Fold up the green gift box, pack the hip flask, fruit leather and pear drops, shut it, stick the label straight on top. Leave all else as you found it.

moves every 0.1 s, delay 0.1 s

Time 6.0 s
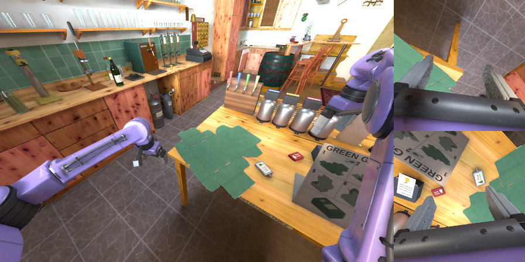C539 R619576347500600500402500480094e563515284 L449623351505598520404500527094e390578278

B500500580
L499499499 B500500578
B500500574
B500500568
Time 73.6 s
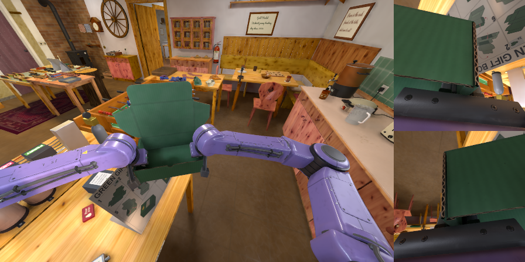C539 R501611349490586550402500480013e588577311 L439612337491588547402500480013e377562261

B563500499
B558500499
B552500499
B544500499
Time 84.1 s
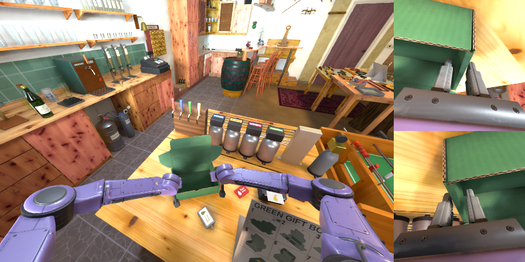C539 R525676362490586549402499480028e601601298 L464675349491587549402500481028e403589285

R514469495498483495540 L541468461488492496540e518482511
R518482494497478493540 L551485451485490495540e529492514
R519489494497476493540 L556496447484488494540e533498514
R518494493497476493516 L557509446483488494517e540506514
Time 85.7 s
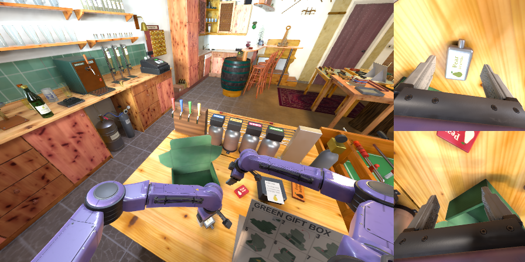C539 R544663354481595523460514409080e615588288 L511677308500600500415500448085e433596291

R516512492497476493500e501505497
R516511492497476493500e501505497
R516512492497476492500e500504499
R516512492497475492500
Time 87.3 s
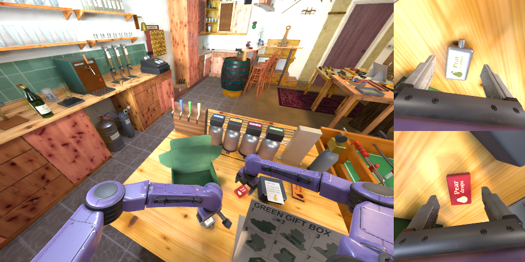C539 R563678346500600500557500418080e615590288 L511677308500600500415500448085e433596291

hold
R500509500500503500496 L495511508500497500496
R500519500500505500500e496510502 L491522515500495501500
R500528500500507500500 L491531516
R500530501500507500500 L494532511
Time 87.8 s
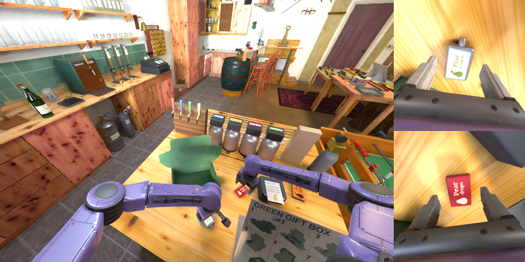C539 R564680346500600500556500417076e614591289 L510679310500600500416500446081e433597291

R501522500 L498524504
hold
R500504499 L500505499
R500501499500501500496 L499501500501500499496
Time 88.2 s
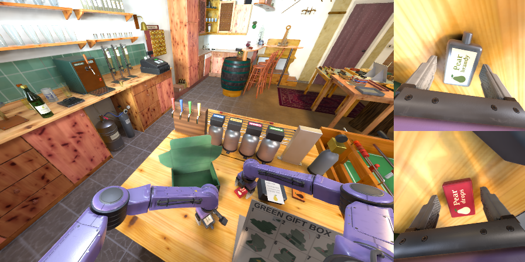C539 R564688346500600500551500414076e612594289 L509688312499600500417499444081e435601290

Le498503499
R500500500500500500496 L499500500500499500496
L500500500
R500500500500500500496 L500500500500500500496
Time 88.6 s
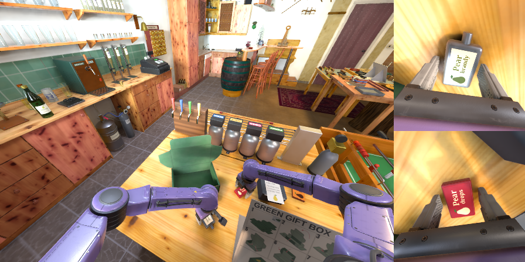C539 R564688346500600500550500414068e612594290 L509688312500600500417500444073e434602290

hold
R500500500500500500496 L500500499500500500496
L500500500
R500500500500500500496 L500500500500500500496
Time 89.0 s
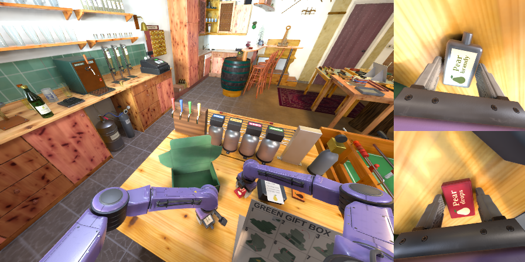C539 R564688346500600500550500414060e612594290 L509688312500600500417500444065e434602290

hold
R500500500500500500496 L500500500500500500496
hold
R499499500500500500496 L500500500500500500496
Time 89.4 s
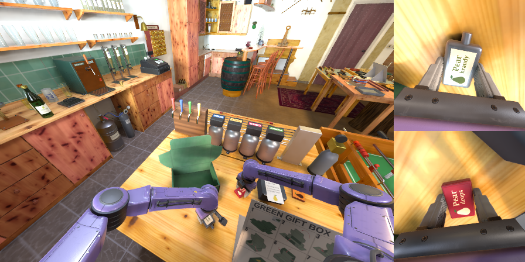C539 R564688346500600500550500414052e612594290 L509688312500600500417500444057e434602290

hold
R500499500500500500496
R500500500
hold
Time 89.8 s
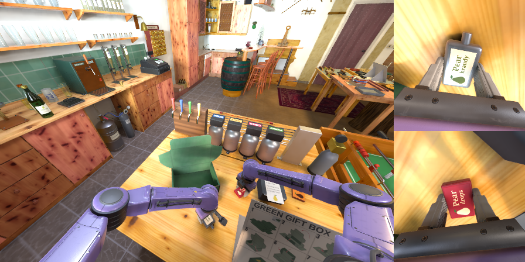C539 R564688346500600500550500414048e612594290 L509688312500600500417500444057e435602290

hold
R499477500
R497456500500501500500
R491450502500508500500
R483458503500515500500e501491502
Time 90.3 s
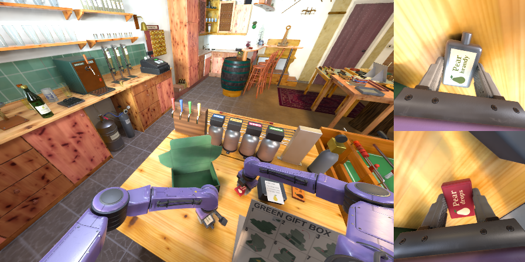C539 R563681346500600500550500413048e614592289 L509688312500600500417500444057e434602289

R476470505500521500500e494499508
R472476506500524500500e490499513
R470479506500525500500e488499515
R470479506500526500500e487498516
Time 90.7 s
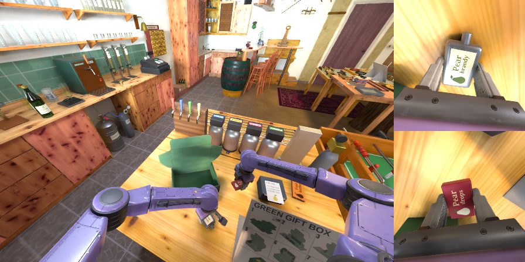C539 R556671347500600500529500404048e613590290 L509688312500600500417500444057e435602290

R469480506500526500500e485499517
R469481506500526500500
R469483506500526500500
R469485506500526500500
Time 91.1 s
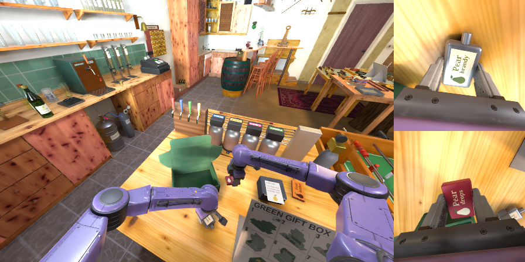C539 R547665349500600500501500400048e609589295 L509688312500600500417500444057e435602290

R468487506500526500500
R467490506500526500500
R466493506500526500500e477501518
R466496505500526501500e477502517
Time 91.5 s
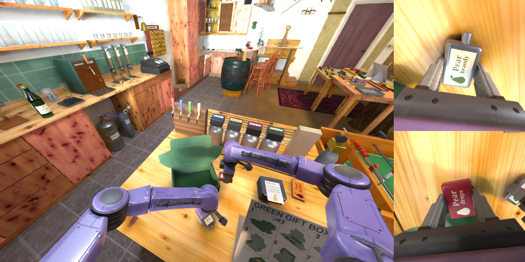C539 R538661351500600500476500403048e603588301 L509688312500600500417500444057e435602290

R466498505500526501500e476503516
R465499505500526500500e473502517
R465500506500526500500
R465501505500526500500
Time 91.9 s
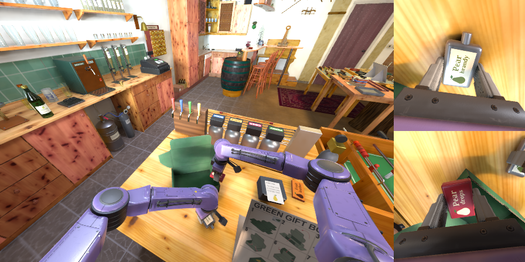C539 R527660353500600500450500414048e595589307 L509688312500600500417500444057e435602290

R465502505501526500500
R465502505501525500500
R465502505501525500500e470502512
R465502505500526501500
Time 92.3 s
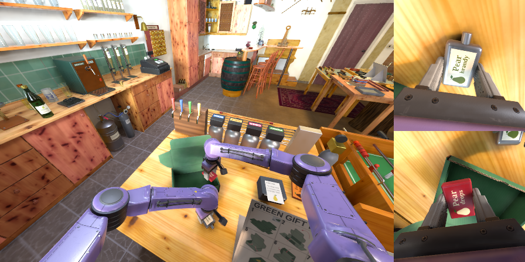C539 R515661355500600500425500434048e586588312 L509688312500600500417500444057e435602290

R464502505500526501500
R464502505500526501500
R464502505500526500500
R466505505500525500500e467503506
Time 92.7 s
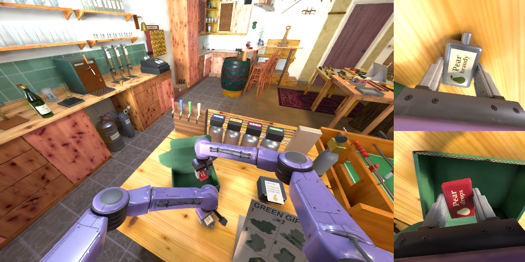C539 R503662356500600500409500458048e576589315 L509688312500600500417500444057e435602290

R472518504501520500500e471510503
R480535503501514500500e474519500
R489552502501508500500e479527496
R495561501e480531494
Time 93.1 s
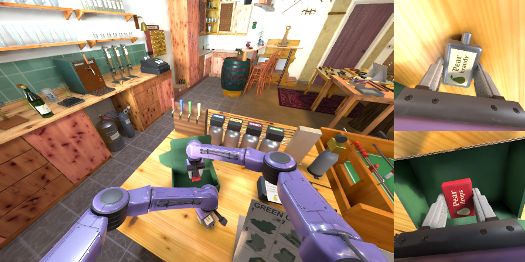C539 R495668358500600500402500478048e565591317 L509688312500600500417500444057e435602290

R499557500
R500546499500500500510
R501528499500500500509
R501514499
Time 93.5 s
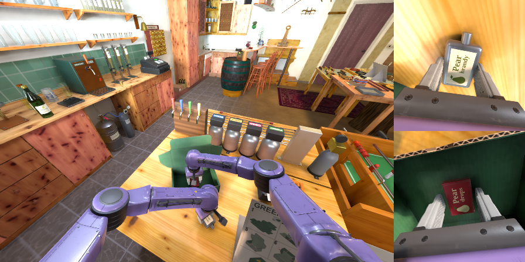C539 R494685358500600500402500481058e559599315 L509688312500600500417500444057e435602290

hold
hold
hold
hold
R500477500
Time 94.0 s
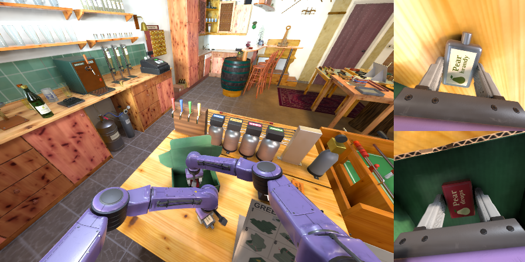C539 R494687358500600500402500481057e558601314 L509688312500600500417500444057e435602290

R501454500e515479506
R504435500e523469507
R511432498e528468505
R529445496500503500500e539473501
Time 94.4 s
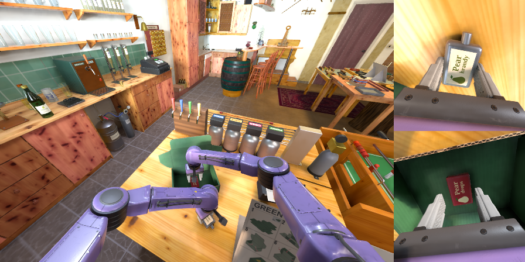C539 R495674358500600500402500481057e562596316 L509688312500600500417500444057e435602290

R549463494500505500528e553478494 L500496499
R565479493500507500500e562483487 L500478500
R572487492499508500500e564488480 L499457502e489478507
R575491491499508500500e563491475 L491444511500504500500e482470508
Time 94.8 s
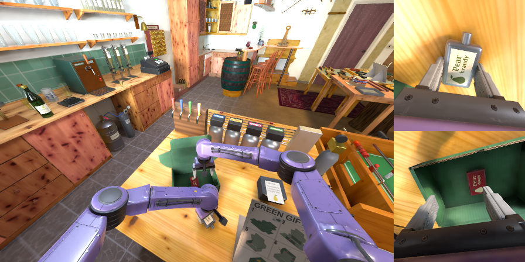C539 R509662356500600501401500486085e577588315 L509685312500600500417500444057e434601290

R575494490499509500500e560493470 L480442521500508500500e476470506
R575496490499509500500e557493467 L470447531500512500500e474472504
R575498491499508500500e553493464 L465453539500513500500e473476501
R576499491499508499500e548493461 L462465546500514501500e478484500
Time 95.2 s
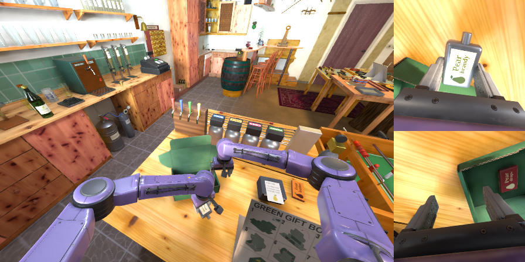C539 R533660354499600500400499495085e596585306 L503668319500600500413500451057e427592292

R577500491500508499500e544494459 L461476553500514501500e483494498
R577500491500508499500 L460487556500514500500e489500498
R576500491500508500500 L460494558500514500500e496503499
R575499492500508500500 L459501559500514500500e502507499
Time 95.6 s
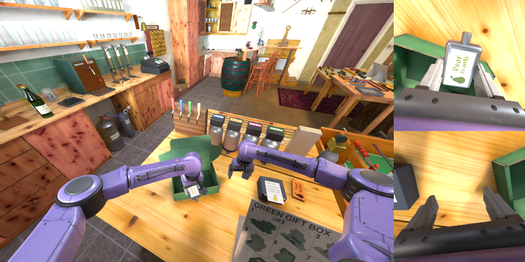C539 R557660351500600500400500504085e611583294 L491660335500600500406500465057e421589292

R575500492499508500500 L461507556500513500500e508508500
R575500492499508499500 L469525543500510500500e514518499
R576500491500508499500 L478542529501507500500
R575500491500508499500 L489557515
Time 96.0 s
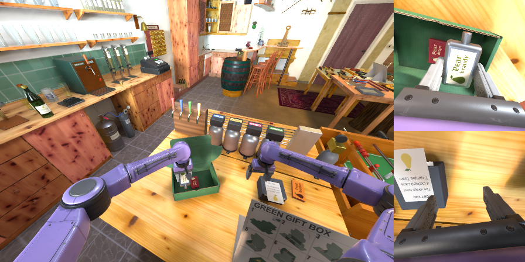C539 R581660349500600500401500512085e621581281 L479664352500600499402500478057e423591291

R576501491500509500500 L495562506
R575502492500509500500 L499556501
R575503492500509500500 L500544500501500501510e519522493
R575505492500508500500 L500527499501500501509
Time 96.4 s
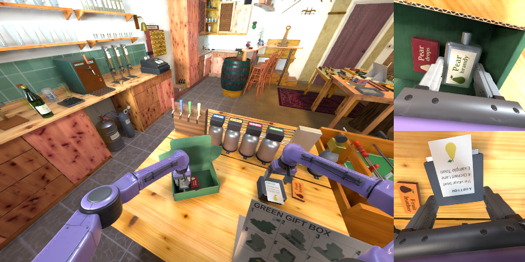C539 R605660346499600500402499522085e626579270 L477682354500600500402500480059e430600290

R574508493500508499500 L501514499500500500500
R572516494500509499500
R568526496500510499500
R559539499500510500500
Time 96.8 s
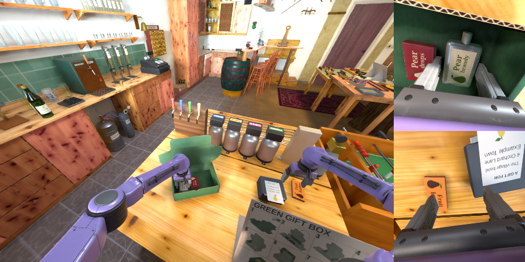C539 R628663344500600500405500531085e627579266 L477687354500600500402500480066e433603289

R548548502500509499500
R531539502500506499500
R517524502
R506509501501502499500
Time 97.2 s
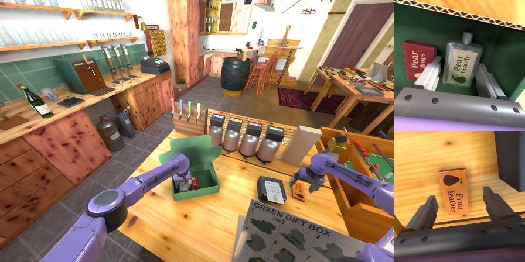C539 R642676344499600499408500539085e624582272 L477687354500600500402500480066e433604289

hold
hold
hold
R500510501500501500497
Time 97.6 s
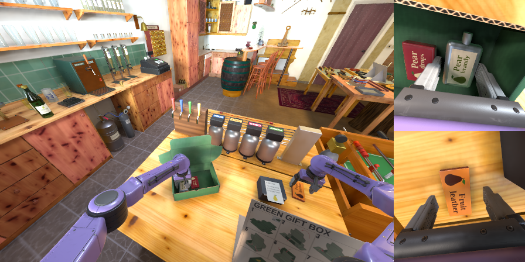C539 R643678345500600500408500540085e624582274 L477687354500600500402500480066e433604289

R500521502500502500496
R500529502499503500497
R500531502500503500500
R500523502500503500500 L499500500
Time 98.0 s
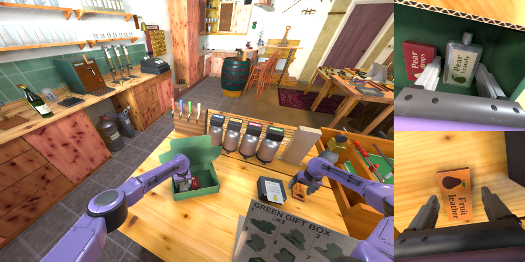C539 R644684345500600500409500542079e623584276 L477687354500600500402500480066e433604289

hold
hold
R500501500500500500497
R500500500500500500496
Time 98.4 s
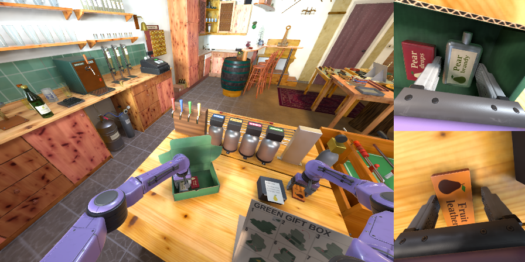C539 R644688345500600500410500544076e621586280 L477687354500600500402500480066e433604289

R500500500500500500497
hold
R500499500500500500497
hold
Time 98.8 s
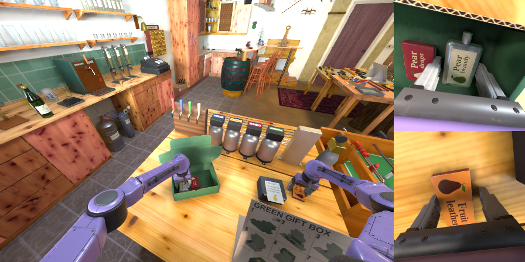C539 R644689345500600500410500544070e620587280 L477687354500600500402500480066e433604289

R500499500500500500497
hold
R499500500500500500497
hold
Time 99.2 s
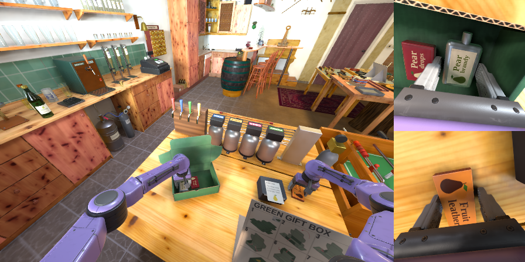C539 R644688345500600500410500544064e621587280 L477687354500600500402500480066e433604289

R499500499500500500497
R500500499
R500500500500500500497
R500500500
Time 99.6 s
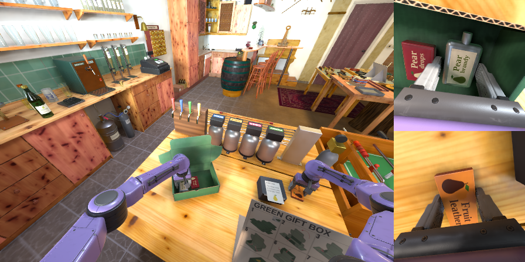C539 R644688345500600500410500544058e621587280 L477687354500600500402500480066e433604289

R500500500500500500497
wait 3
R499476500 L500477500
R496453500500499500500 L500453500
R485436500500496500500 L499433499e472468508
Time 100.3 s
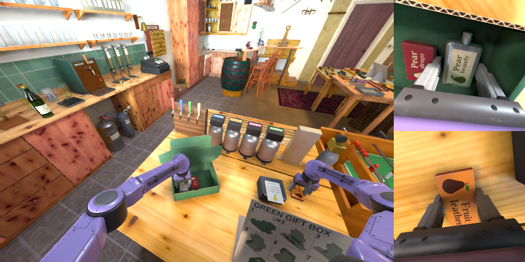C539 R644688345500600500410500544058e621586279 L477687354500600500402500480066e432603289

R471434499500493500500 L496429497500499499500e470467505
R454444501500490500500 L490441493497494496500e469475501
R442457504500489500500 L483456491494488492496e466483497
R432471507500489500500 L478470489491483488500e462491492
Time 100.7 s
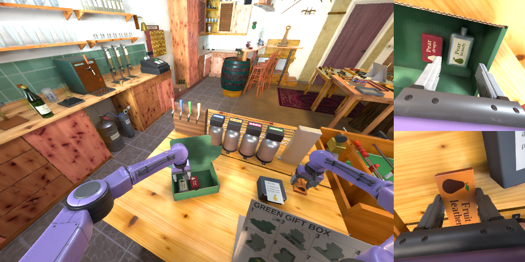C539 R636668346500600500408500539058e626580270 L476666354501600500402501479066e423593291

R427482508500489500500 L475476488490480486496e460494489
R424489509500489500500 L474478488490479486500e460496486
R423493509500489500500 L473478487490479486496
R423496509500489500500 L474478489490480486500
